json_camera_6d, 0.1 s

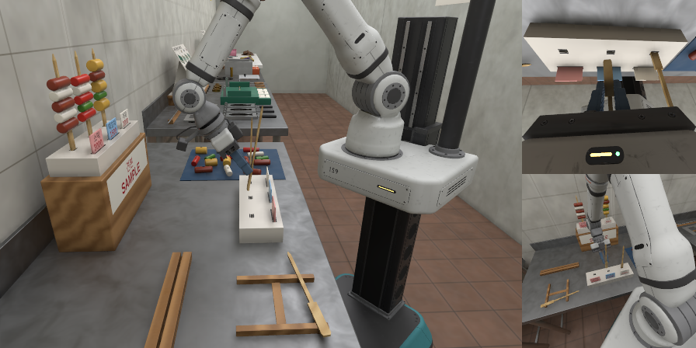R -37 -16 859, 55 71 44, -21 -39 90, 15. Base. Camera 451, 1 -92 -39
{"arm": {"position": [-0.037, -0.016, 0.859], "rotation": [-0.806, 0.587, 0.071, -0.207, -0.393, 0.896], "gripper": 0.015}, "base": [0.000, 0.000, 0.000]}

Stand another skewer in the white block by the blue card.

{"arm": {"position": [-0.033, -0.018, 0.865], "rotation": [-0.757, 0.629, 0.178, -0.113, -0.393, 0.913], "gripper": 0.000}, "base": [0.000, 0.000, 0.000]}
